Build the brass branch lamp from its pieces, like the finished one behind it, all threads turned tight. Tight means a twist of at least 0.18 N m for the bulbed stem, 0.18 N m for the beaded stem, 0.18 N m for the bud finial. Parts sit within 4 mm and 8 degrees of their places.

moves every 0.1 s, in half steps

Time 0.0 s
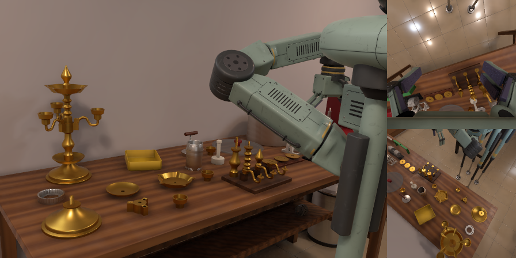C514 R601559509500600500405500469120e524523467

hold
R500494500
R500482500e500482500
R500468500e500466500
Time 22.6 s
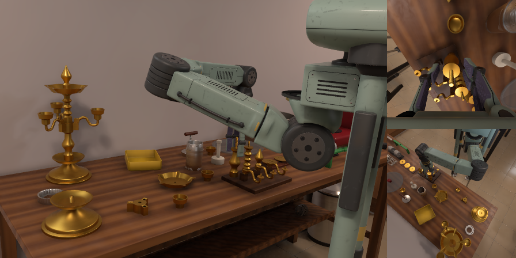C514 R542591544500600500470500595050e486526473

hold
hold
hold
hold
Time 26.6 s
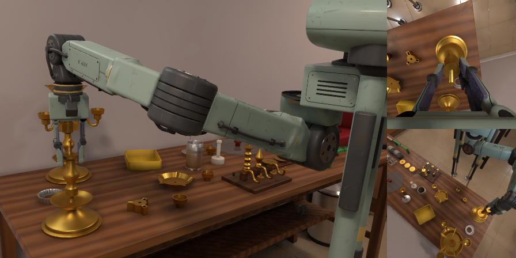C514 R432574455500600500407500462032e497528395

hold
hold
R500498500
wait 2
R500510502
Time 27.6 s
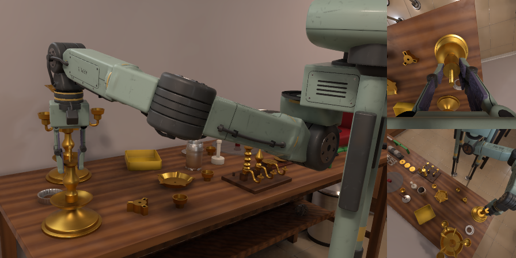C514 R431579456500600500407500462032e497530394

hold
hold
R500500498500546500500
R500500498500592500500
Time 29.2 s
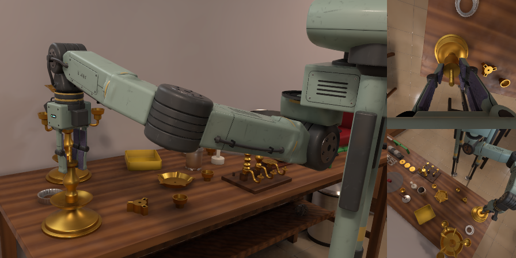C514 R432579455500600500566500575032e496534394

R498500502500610500500
R498500502500612500500e502488502
R498500504500608500500
R500500504500608500500
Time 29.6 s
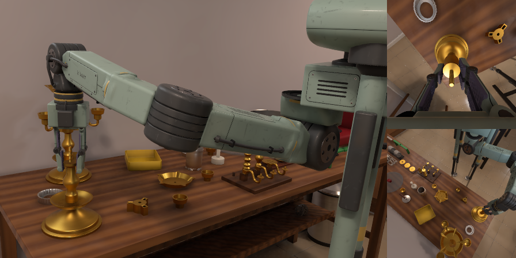C514 R432579455500600500600500502032e496534394

R500500504500608500500
R500500504500608500500e498502502
R500500504500610500500e502488502
R502500504500610500500
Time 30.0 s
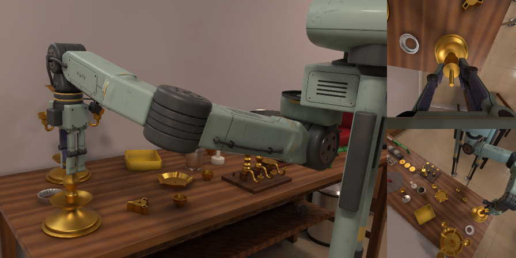C514 R431579455500600500570500428032e496535394

R502500502500608500500
R502500502500608500500
R502500502500608500500e504486500
R502500502500610498500
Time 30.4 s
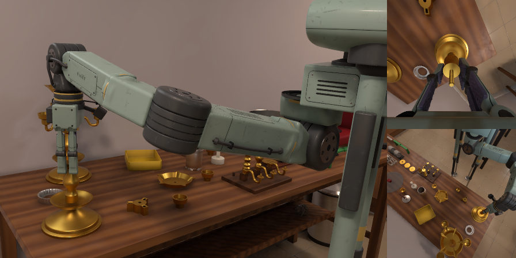C514 R431579455500600500495500400032e496535394

R502500502500612498500e500496502
R502500502500600500500
R502500500500564500500
R502500500500524500500
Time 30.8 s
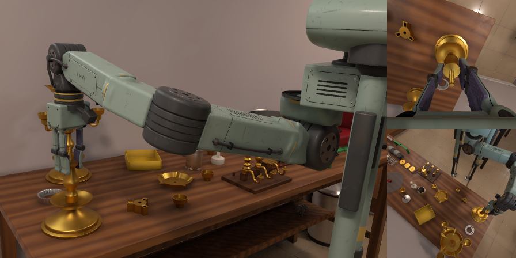C514 R431579456500600500441500419032e495536394

hold
hold
R502502500500498500512
hold
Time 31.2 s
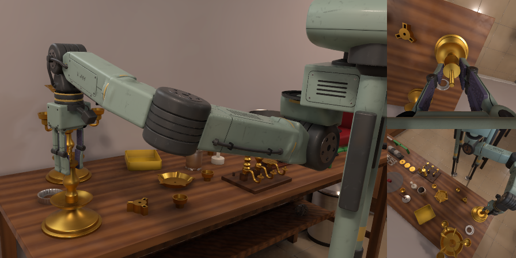C514 R432579456500600500440500420035e495536394

hold
hold
R500498500500492500500
R500498500500454500500
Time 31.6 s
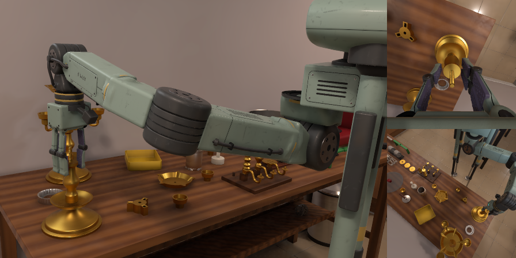C514 R432579456500600500445500416044e496536394

R500500500500412500500
R500500500500392500500
R500500500500390500500
R500500498500390500500
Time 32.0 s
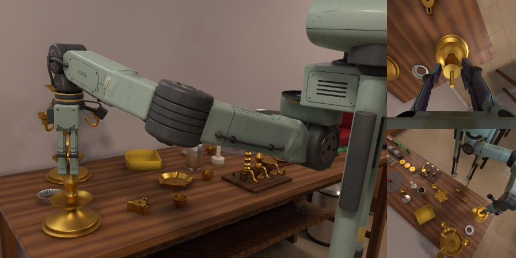C514 R432579456500600500522500402044e496533394

R498500500500390500500
R498498500500390500500
R500500500500390500500
R500500500500390500500
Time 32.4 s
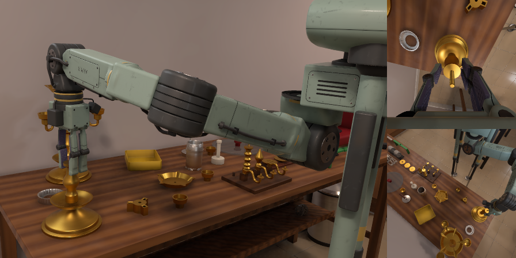C514 R431579456500600500587500450044e497529395

R500500500500390500500
R500498500500390500500
R500500500500390500500
R500500500500390502500e504494498
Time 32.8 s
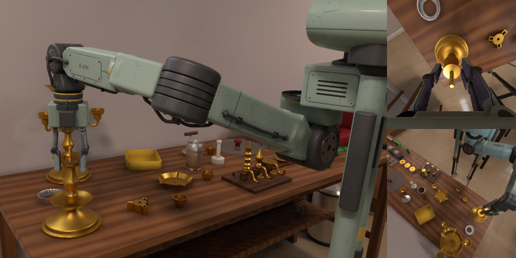C514 R431579456500600500595500531044e499524396

R500500500500390502500
R500500498500390500500e502496500
R500500500500390500500e498510498
R500500500500390500500
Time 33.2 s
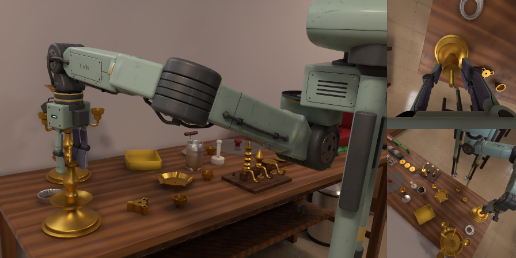C514 R431579456500600500542500591044e499524395

R500500500500390500500e502492502
R502498500500390500500e498504498
R502500500500388500500
R500502500500390500500e500502500
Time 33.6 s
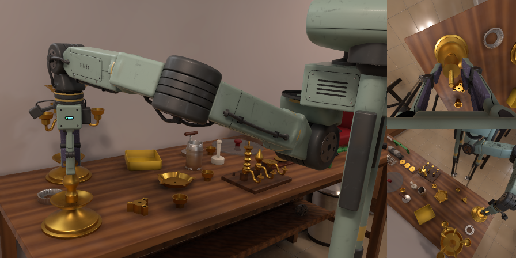C514 R432579455500600500461500592044e499523395

R500500500500390500500e498506500
R500500500500390500500
R500500500500390500500e498498502
R500500500500388500500e498508498
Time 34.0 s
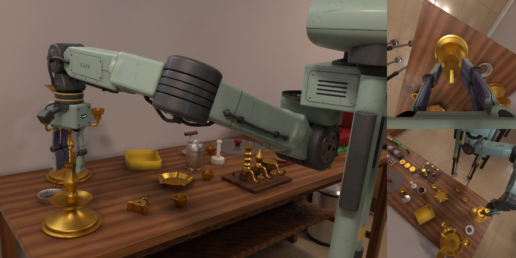C514 R432579456500600500406500533044e499523395

R500500500500390500500
R500500500500390500500
R500498500500396500500
R500500500500436500500
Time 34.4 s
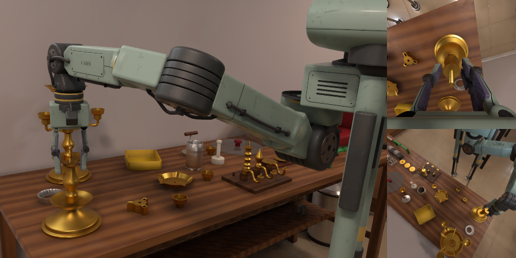C514 R432579455500600500409500459044e500520396

hold
hold
R500500500500500500475
hold
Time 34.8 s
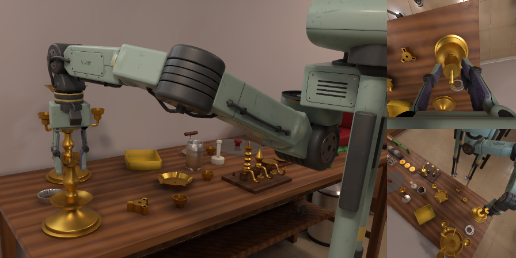C514 R432579455500600500411500455040e500519397

hold
hold
hold
hold
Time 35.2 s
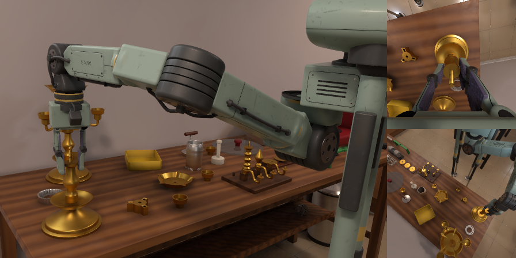C514 R432579455500600500411500455032e500519397

R500500500500508500500
R500500500500546500500
R500500500502588500500
R500500500502606500500
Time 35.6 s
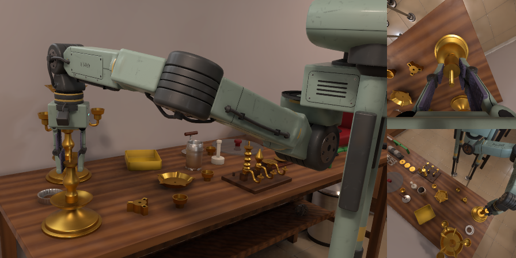C514 R432579455500600500400500497032e500522396

R500500500500610500500
R500500500500612500500
R500500500500608500500
R500500500500610500500e490530496
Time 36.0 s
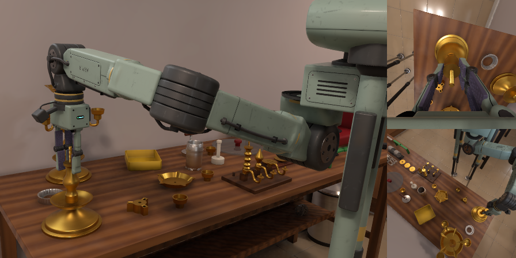C514 R432579455500600500431500572032e498527395

R500500502500612500500
R500500502500608500500
R500500502500610498500
R500500500500610498500
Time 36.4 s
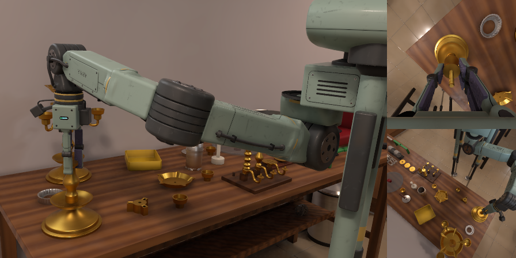C514 R432579455500600500507500600032e497532394

R500500500500610500500
R500500502500610500500
R500500502500610500500
R500500502500610500500e500502500
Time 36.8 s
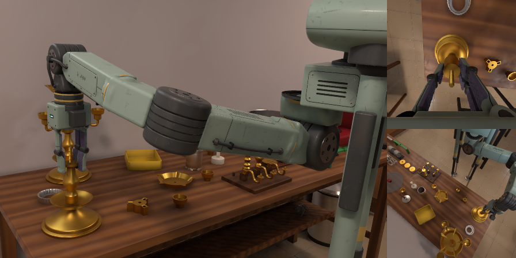C514 R432579455500600500578500563032e496536394

R500500502500612500500e504488500
R500500502500610500500
R500500502500612500500
R500500502500608500500
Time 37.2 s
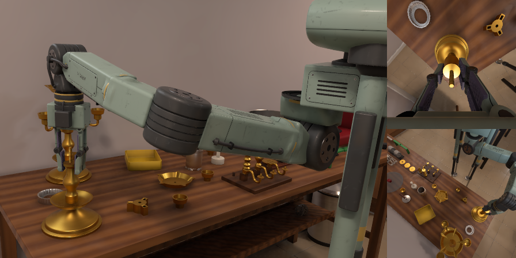C514 R432579455500600500599500484032e496535394

R500500502500610500500e500492502
R500500500500610500500
R500500500500610500500
R500500500500612498500
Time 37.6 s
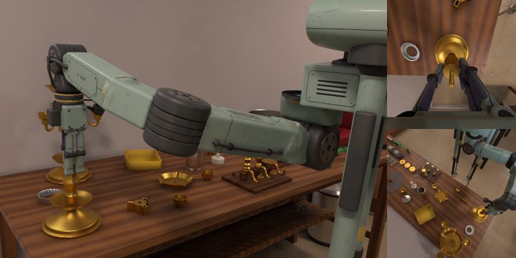C514 R432579455500600500555500417032e495536394

R500500502500608500500e502486502
R500500500500610500500
R500500500500612500500e498500502
R500500500500610500500
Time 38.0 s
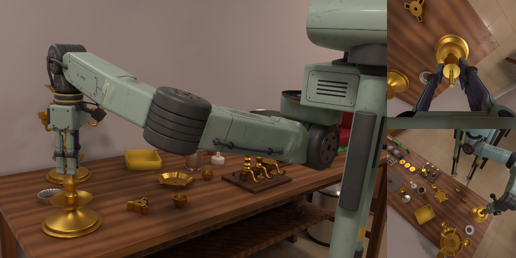C514 R432579455500600500476500403032e496536394

R500500500500602500500
R500500500500564500500
hold
R500500500500504500500
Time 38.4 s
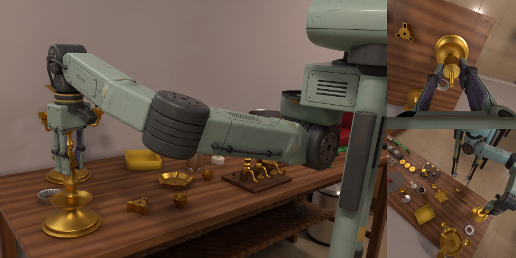C514 R432580455500600500441500419032e495537394

hold
hold
R500500500500500500512
hold
hold
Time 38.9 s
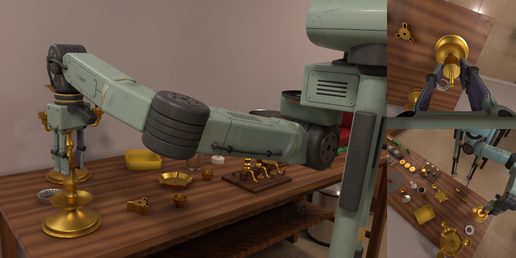C514 R432580455500600500441500420039e495537394

hold
R500500500500492500500
R500500500500454500500
R500500500500412500500
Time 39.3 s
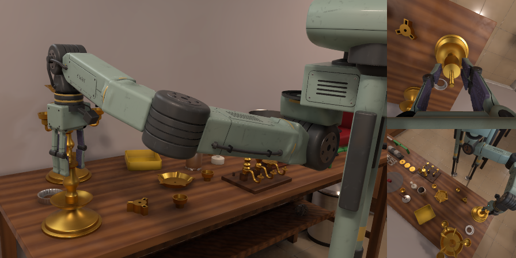C514 R432580456500600500453500412044e495537394

R500500500500394500500
R500500500500392500500
R498500500500390500500
R500500500500390500500
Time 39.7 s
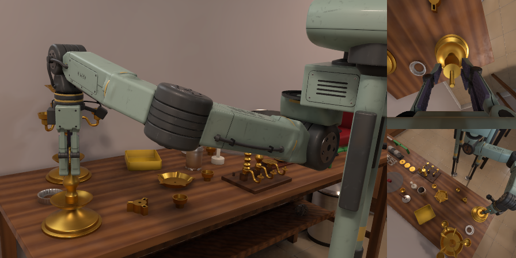C514 R431580456500600500532500405044e496533394

R500500500500390500500
R500498500500390500500
R500498500500390500500
R500500500500390500500e508472504
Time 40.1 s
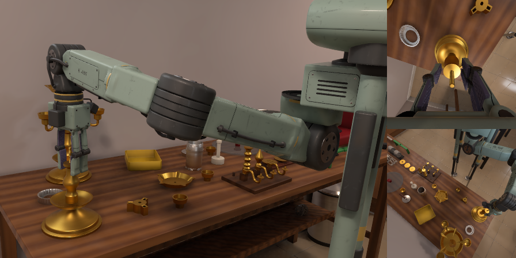C514 R431579456500600500591500459044e497529394

R500500500500390500500
R500500500500388500500
R500500500500388500500
R500500500500388500500e502498500
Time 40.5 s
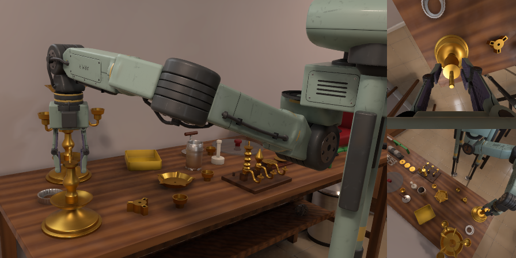C514 R431579456500600500592500540044e499524396

R500500500500390500500
R500500500500392500500e504492500
R500498500500392500500e498506498
R500500500500390500500
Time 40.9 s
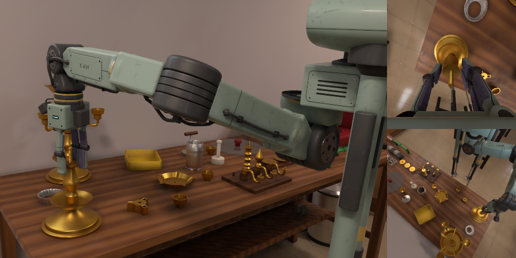C514 R431579456500600500533500594044e499524395

R500502500500388500500e502492502
R500500500500392500500e498506498
R500500500500390500500
R500500498500390500500e502496500
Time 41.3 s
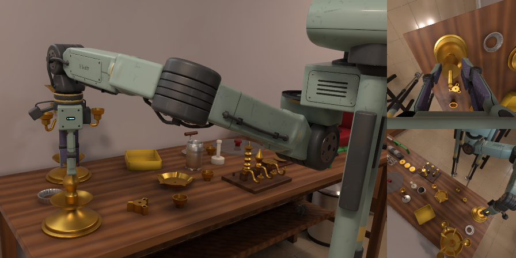C514 R431580456500600500453500588044e499524395

R500498500498388500500e498506500
R500500500500390500500
R500502500500392500500e502492502
R502500500500390500500e498506498
